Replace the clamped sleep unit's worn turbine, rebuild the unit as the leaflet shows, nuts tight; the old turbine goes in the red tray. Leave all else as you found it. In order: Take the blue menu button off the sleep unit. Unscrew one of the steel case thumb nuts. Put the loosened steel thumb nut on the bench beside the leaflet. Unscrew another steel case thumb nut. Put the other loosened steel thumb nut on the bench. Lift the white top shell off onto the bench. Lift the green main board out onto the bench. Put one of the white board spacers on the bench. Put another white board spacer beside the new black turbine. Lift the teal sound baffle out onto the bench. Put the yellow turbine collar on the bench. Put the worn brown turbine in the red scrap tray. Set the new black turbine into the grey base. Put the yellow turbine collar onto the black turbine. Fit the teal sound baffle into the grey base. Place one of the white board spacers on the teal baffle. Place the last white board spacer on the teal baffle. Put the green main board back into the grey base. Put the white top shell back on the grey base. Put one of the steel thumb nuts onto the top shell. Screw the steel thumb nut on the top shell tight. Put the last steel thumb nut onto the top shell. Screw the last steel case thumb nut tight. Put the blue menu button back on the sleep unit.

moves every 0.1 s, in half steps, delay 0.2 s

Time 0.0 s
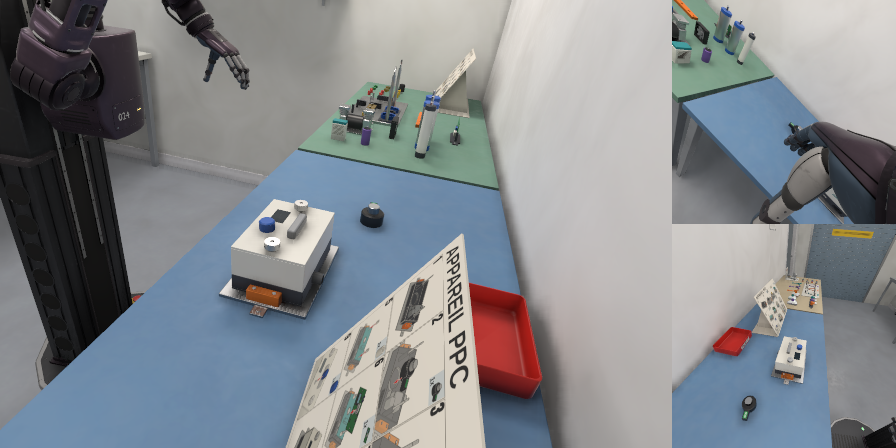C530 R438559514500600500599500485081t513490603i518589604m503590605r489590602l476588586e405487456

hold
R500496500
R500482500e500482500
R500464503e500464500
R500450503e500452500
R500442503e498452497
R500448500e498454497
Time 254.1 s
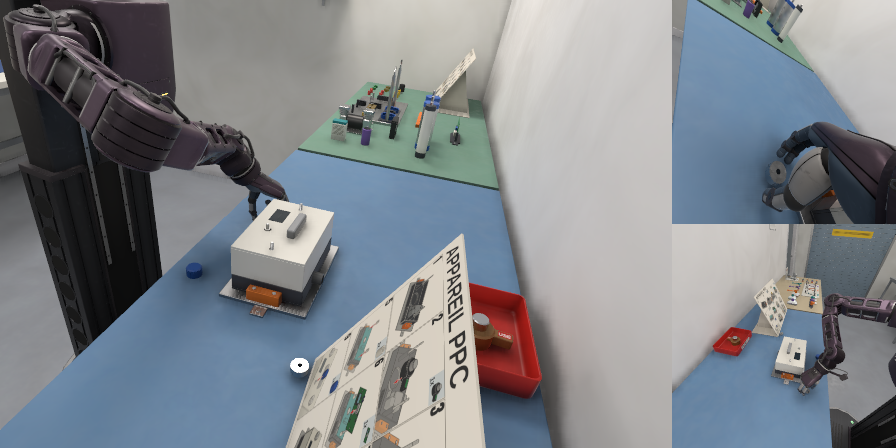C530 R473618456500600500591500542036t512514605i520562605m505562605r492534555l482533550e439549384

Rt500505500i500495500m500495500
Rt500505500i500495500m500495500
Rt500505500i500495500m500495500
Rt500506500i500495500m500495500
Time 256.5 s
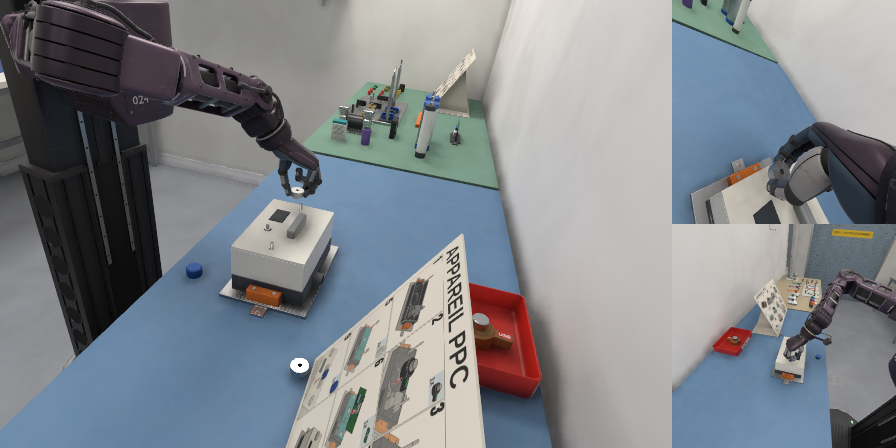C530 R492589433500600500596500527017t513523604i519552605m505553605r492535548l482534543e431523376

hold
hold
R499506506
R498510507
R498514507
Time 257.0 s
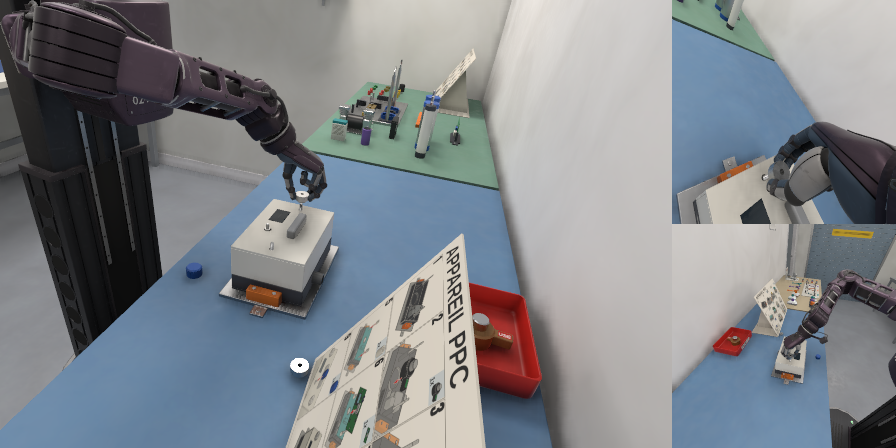C530 R493589431500600500596500526017t513523604i519552605m505553605r491535547l482535543e430524375

R498512504
R500512503
R500510503
Re502496503
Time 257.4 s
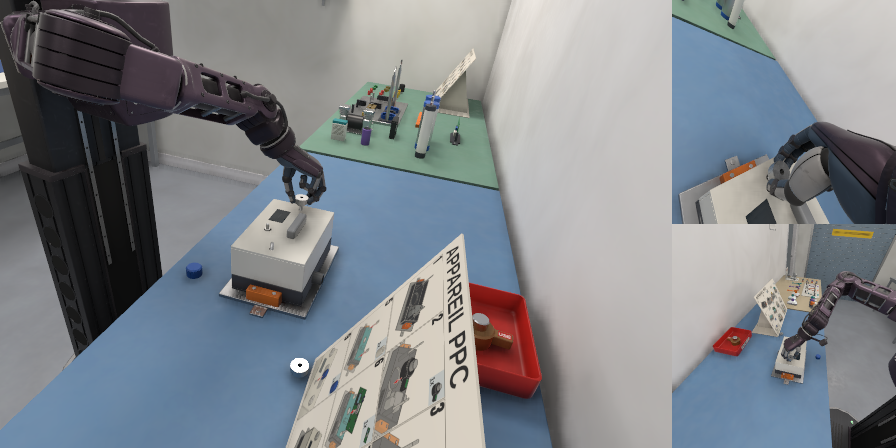C530 R493592432500600500596500526017t513523604i519552605m505553605r491535547l482535543e431526376

Rt500518495r500501499
hold
hold
hold
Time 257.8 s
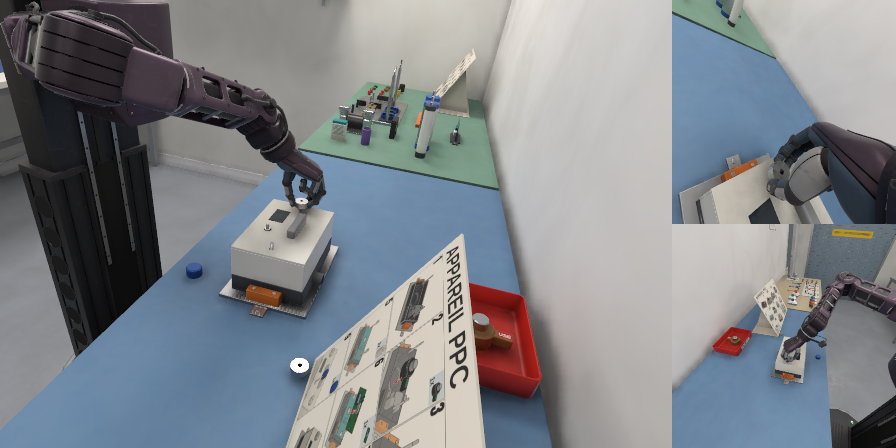C530 R493593432500600500596500526018t513523604i519552605m505553605r491536547l482535543e431526376

R500500503500502500500
R500502503500510500500
R500502503500542500500
R500502503498576501500
R501502502500596500500e547508544
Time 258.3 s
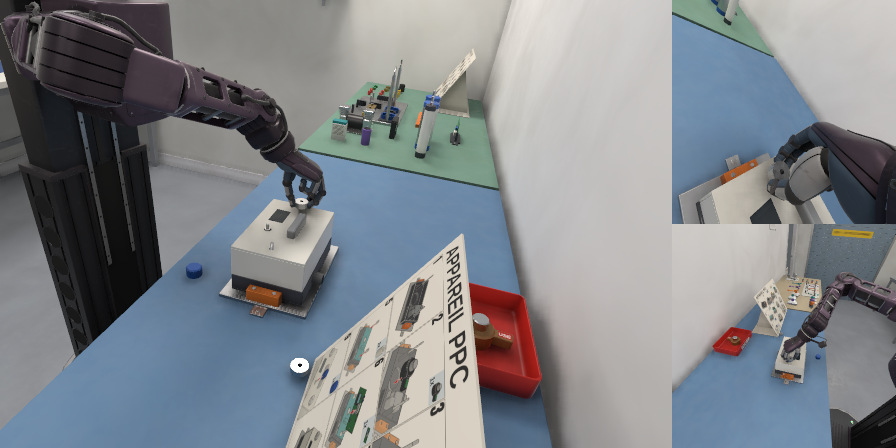C530 R493593432500600500599500516017t512523605i519552605m505554605r491536547l482535543e432527377

R500502500500600500500e557476562
R498502501500600500500e561448582
R500502500498594501500e557438592
R497502500498562501500e535456564
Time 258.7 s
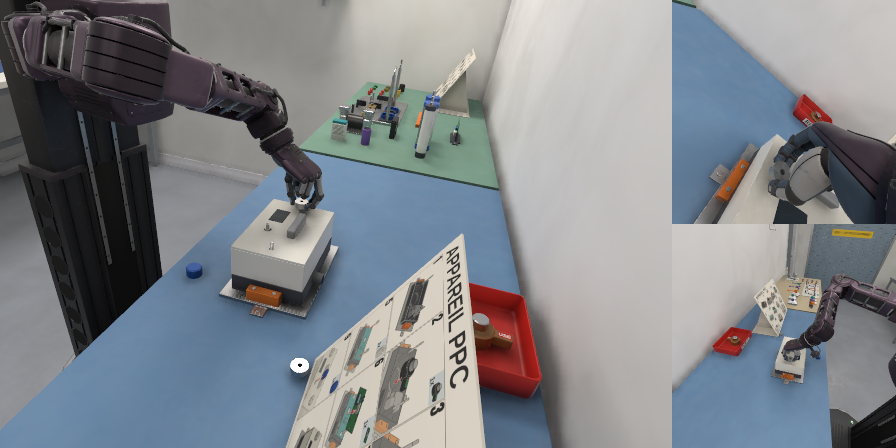C530 R493594432500600501588500452017t511523604i519552605m505554605r491536547l482535543e443524388

R497502500498528501500
hold
R498502501500500500500
hold
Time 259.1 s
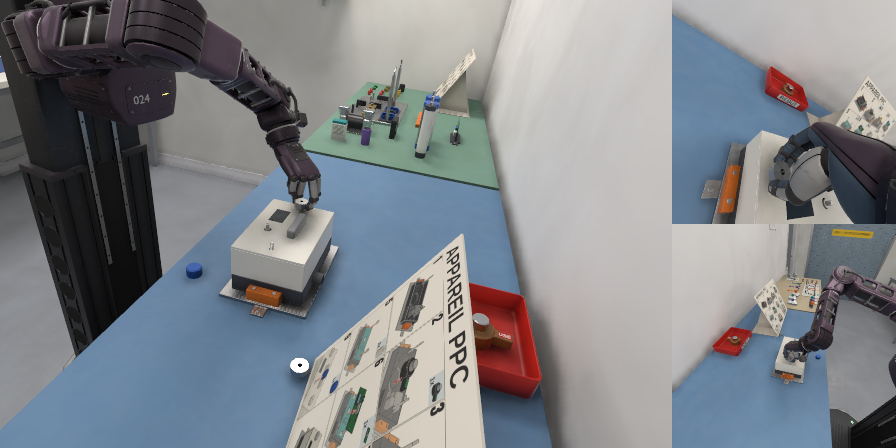C530 R493594432500600500571500429017t511523605i519552605m505554605r491536547l482535543e447518396

R498500501t501509498i500496499m500495499
R496498501t500499500i500500501m500499500e501490507
R496498501500496500500t500498500i500502500m500502500e499480508
R497498502500492500500t500496500i499504500m500504500e498480507
R497500502500470500500t500496499i499504499m500504499e489484489
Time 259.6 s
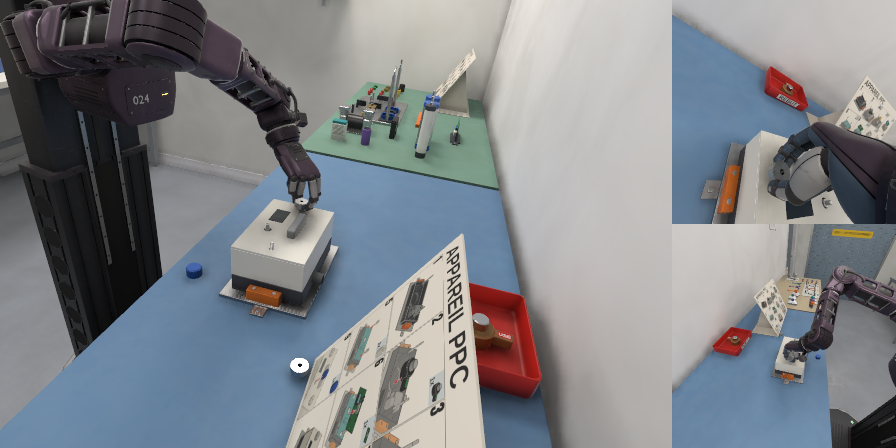C530 R493593432500600500571500429020t511522605i520553606m505555605r491536547l482535543e447516397

R497498502500440500500t500497500m500503500
R498498501500416500500i500502500r500500501l500500501
R498498501500408500500t501500500i501502500r500499503l500499503
R498498494500424500500t501501500i501502500r500497504
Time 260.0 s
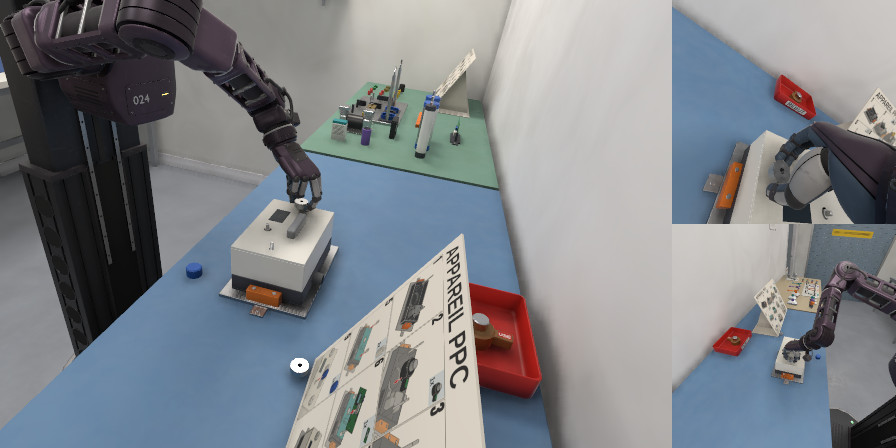C530 R493593432500600500587500451028t511518604i519557605m505559605r491536547l482535543e443514391

R496498478500460500500r500499504l500499505
R503498475l500500503
R519500482r500500502l500500503
R524500501r500500502
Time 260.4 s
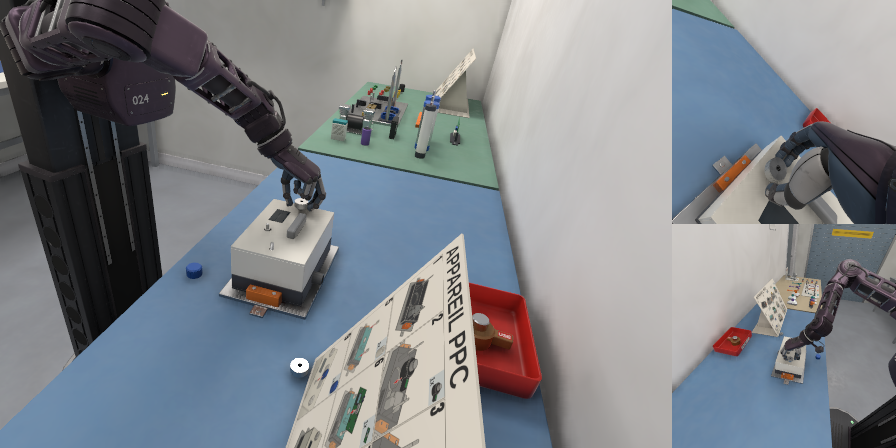C530 R492593429500600499600500491028t512518604i520559605m505559605r492534551l482534547e436513383

R513500526500500500500
R503498543r500500502
R504498550t503502500l501500501
R497498548t507505500r500500502
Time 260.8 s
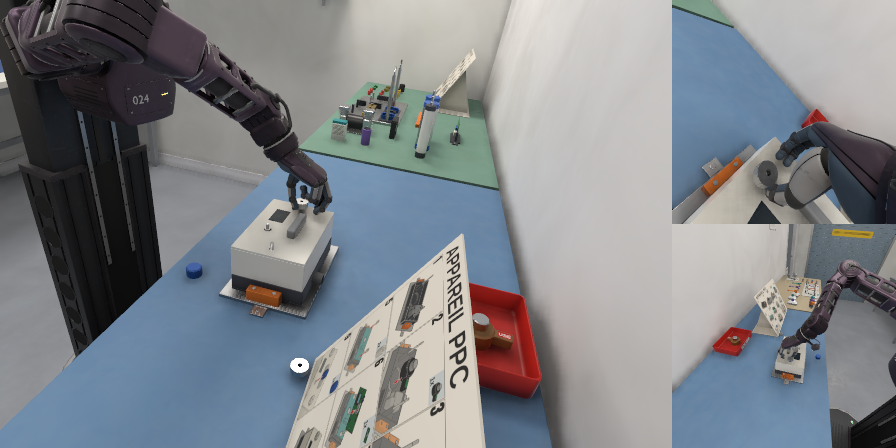C530 R496593430499600500600501491030t508516604i520559605m505559605r492534553l481534549e438514386

R477498533t508508500e506494511
R462500507l500499501
R465500474t500501500
R478500456
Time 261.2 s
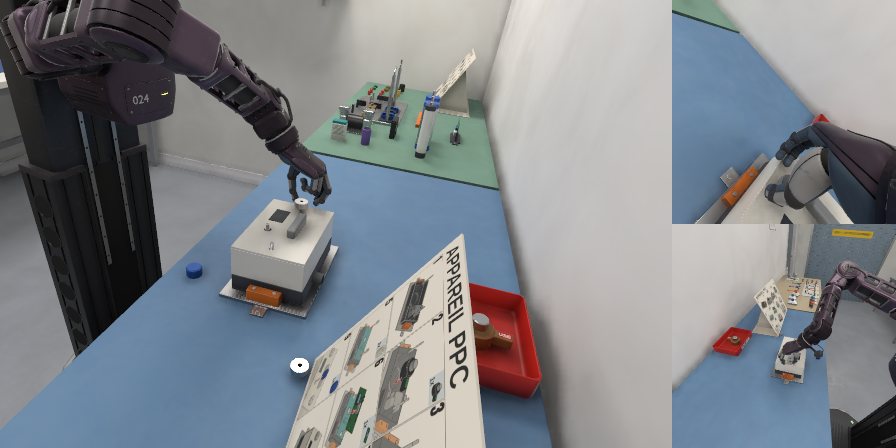C530 R493593437500600500600500492027t514519605i520559605m505559605r492534555l482534550e440514388

R492500448t498499500
R511500456m499493498
R531500475m499495499
R535500503i499496500m500499500e518498519
